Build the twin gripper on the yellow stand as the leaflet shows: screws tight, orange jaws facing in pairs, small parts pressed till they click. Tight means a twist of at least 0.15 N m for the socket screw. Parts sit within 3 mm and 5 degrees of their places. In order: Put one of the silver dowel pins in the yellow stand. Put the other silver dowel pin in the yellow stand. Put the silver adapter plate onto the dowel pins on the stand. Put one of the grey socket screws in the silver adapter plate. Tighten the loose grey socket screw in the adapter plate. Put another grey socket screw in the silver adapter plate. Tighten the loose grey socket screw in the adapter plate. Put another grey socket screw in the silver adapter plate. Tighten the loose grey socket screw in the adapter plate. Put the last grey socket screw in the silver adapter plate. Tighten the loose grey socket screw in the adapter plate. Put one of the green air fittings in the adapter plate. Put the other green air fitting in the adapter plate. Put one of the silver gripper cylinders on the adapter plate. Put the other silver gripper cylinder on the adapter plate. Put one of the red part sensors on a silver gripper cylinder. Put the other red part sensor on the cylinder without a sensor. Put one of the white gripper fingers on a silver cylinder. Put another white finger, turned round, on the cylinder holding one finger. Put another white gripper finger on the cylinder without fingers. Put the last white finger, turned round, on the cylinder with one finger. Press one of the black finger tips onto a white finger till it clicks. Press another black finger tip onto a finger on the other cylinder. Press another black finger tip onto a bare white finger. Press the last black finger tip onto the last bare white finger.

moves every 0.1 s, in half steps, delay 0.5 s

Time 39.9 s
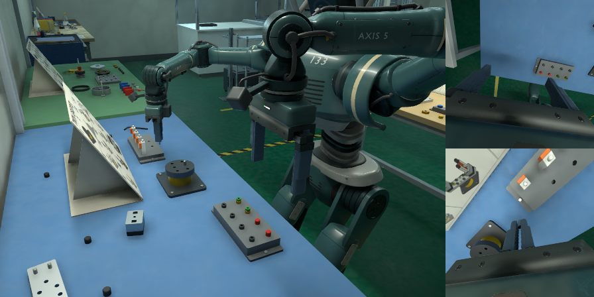C525 R447615518500600501510499600007e480556587 L521567374500600501459500591110e596513378

R528514441
R518526463
R507530483
R501524496
hold
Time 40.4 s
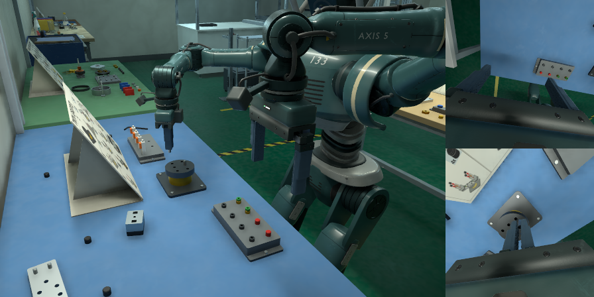C525 R460611492500600501510499600007e472555567 L521567374500600501459500591110e596513378

hold
R500500500
hold
hold
R500504500
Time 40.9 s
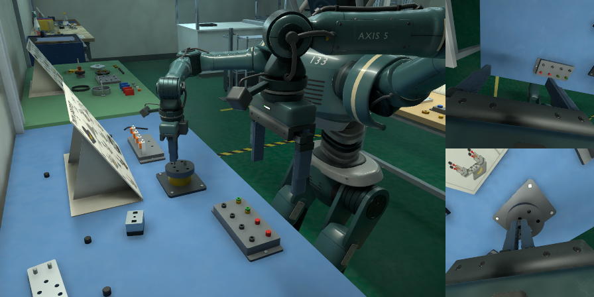C525 R463617485500600500510500600007e470558559 L521567374500600501459500591110e596513378

R502508499
R502512499501500502500
R500516500
R500518500
R500518500
R500520500
R500522500
R500520500
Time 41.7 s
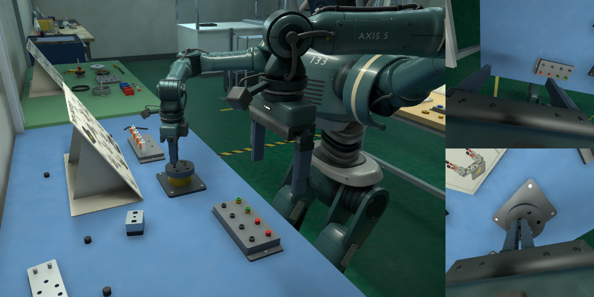C525 R463618485499600501510500600007e471558559 L521567374500600501459500591110e596513378

R500512500
R500502500
R500494500
R500492500
hold
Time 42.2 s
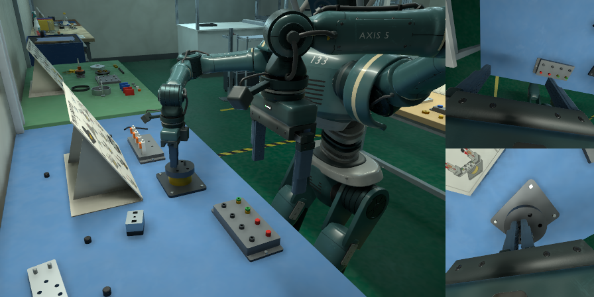C525 R463622485499600500510500600007e471560559 L521567374500600501459500591110e596513378

hold
hold
R500492500498500501515
R500492500498500501508
R500494500500500500500
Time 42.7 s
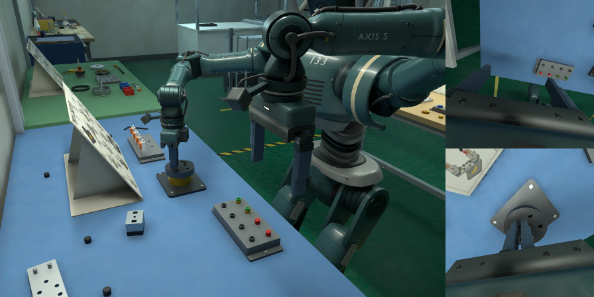C525 R463622485499600501510499600007e471560559 L521567373500600501459500591110e596513378

hold
R500502500
R502490501
R499474502500500500540
R488462514500500500540
R476460530500500500540
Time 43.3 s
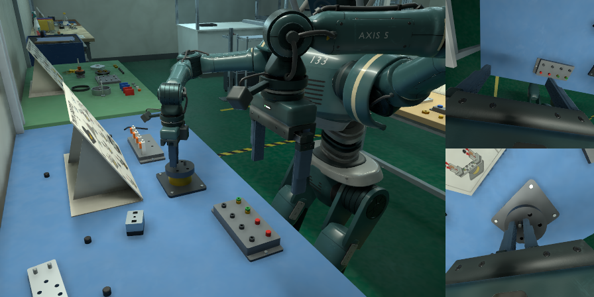C525 R463621485499600500510500600015e471560559 L521567374500600501459500591110e596513378

R457466552500500500540
R438474573500500500540e511478559
R428484586499500498535
R424490589
R424492589
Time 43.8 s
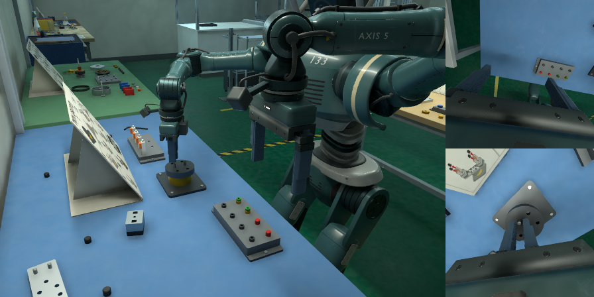C525 R462616486499600500510500600015e471557561 L521567374500600501459500591110e596513378

R426494587
R432504579
R446514564
R465522542
R482524522
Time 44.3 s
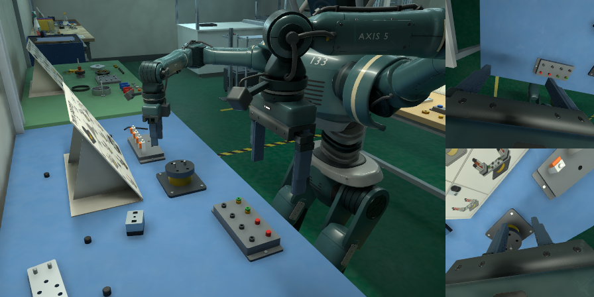C525 R446609506500600500510500600050e474553575 L521567374500600501459499591110e596514378

R492516509
hold
hold
hold
B500500498
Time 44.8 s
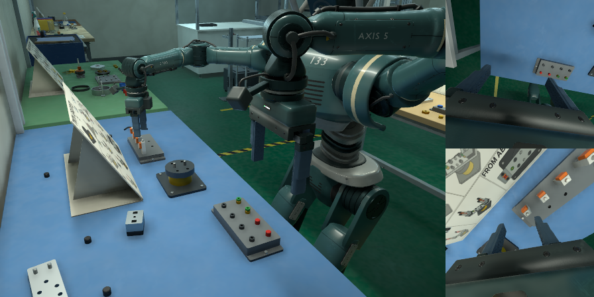C525 R430611525500600500510500600058e477554583 L521567374500600501459500591110e596514378

B500501492
B499503483
B499506474
R500500500 B499507466
B499508458
B499510450
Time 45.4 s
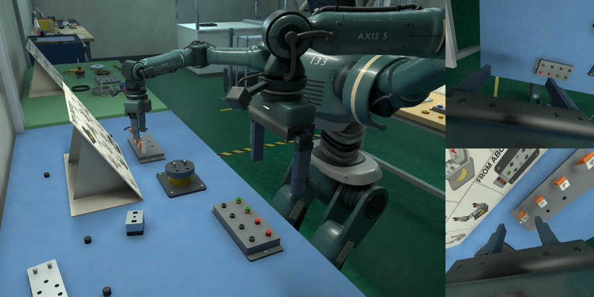C525 R429614527500600500510500599058e477555583 L521567374500600501459500591110e596514378

B499512444
B498513438
B498513432
B498514428
B499515424
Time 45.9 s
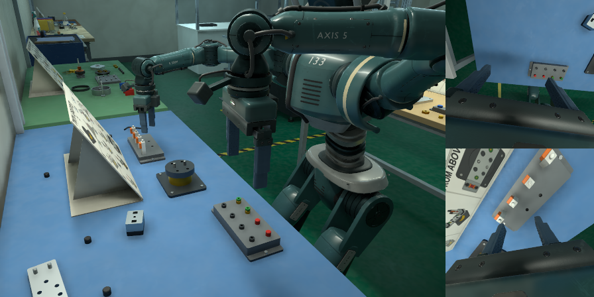C525 R435614542500600500522500597058e488555592 L507567379500600501471500596110e584514375

B499516421
B499516419
B498516420
B498516419
B498516419
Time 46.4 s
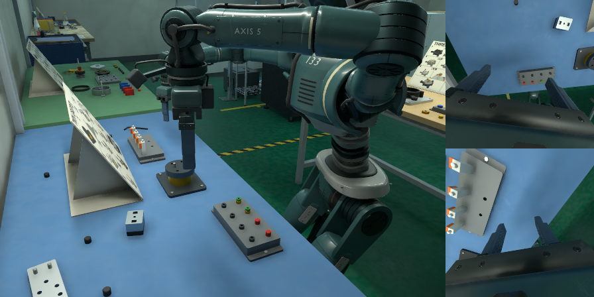C525 R453614572500600500546500589058e516555605 L482567396501600500496500600110e556514372

B499515423
B499515427
B498514431
B498513435
B499512441
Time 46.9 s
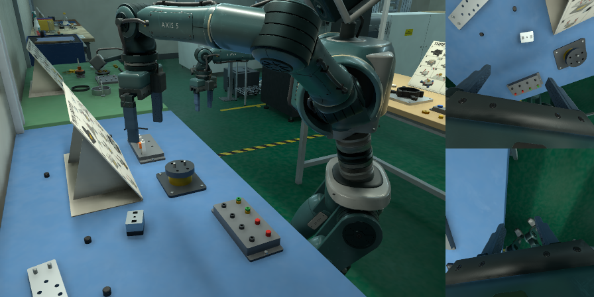C525 R484614600500600500571500570058e554555613 L458567424501600500526500596110e521513378

B499511447
B499509455
B499507462
B499506469
B499504478
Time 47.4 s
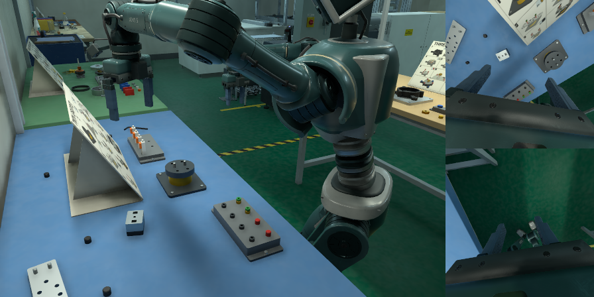C525 R514613615500600500586500551058e589555609 L445567450501600500549500587110e493513393

B499502488
hold
hold
hold
hold
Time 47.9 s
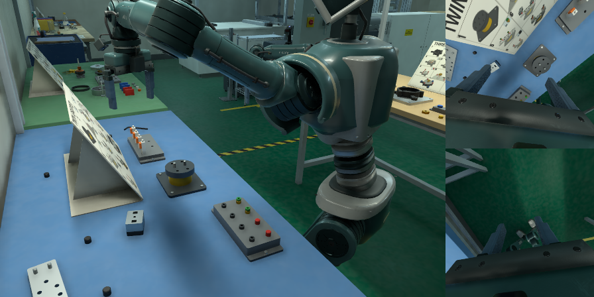C525 R537614621500600500594500535058e608555603 L441567471501600500563500577110e479513405

hold
L498510486500500500464
L495524468500502500500
L490540447500504500500
L486554425500506500500
L484566411500506500500
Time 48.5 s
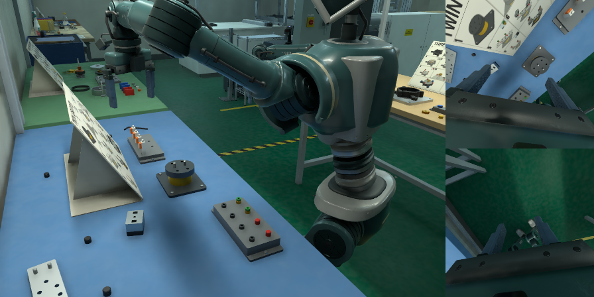C525 R538614621500600500594500534058e611555602 L441567472501600500564500577110e477514406

L481572403500506500500
L481572401498506501500
L482570399498506501500
L480568398498508501500
L480568398498508499500e535640469
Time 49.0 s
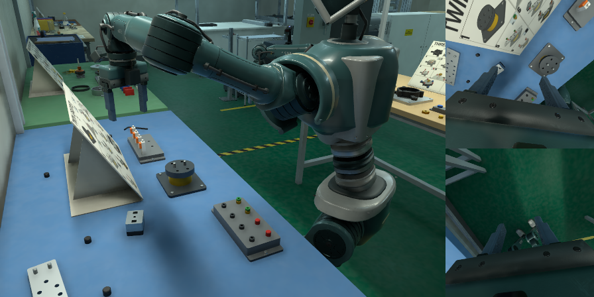C525 R538614621500600500594500534058e611555602 L439575461501600500566500575080e478521397

L479566394498508499500e537618483
L477562390498508501500e540588486
L477554388498508501500e537550485
L474546387498508501500e529522485
L470536386498510501500e517506489
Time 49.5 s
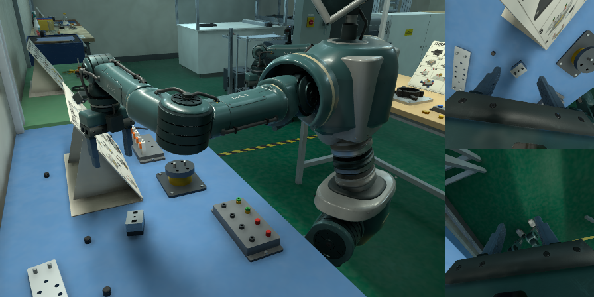C525 R538614621500600500594500534058e611555602 L433595434500600501571500570074e484552380

L468526386498510501500
L466518387498510501500
L466516393498510501500
L471524411499510502500
L477532432499508502500
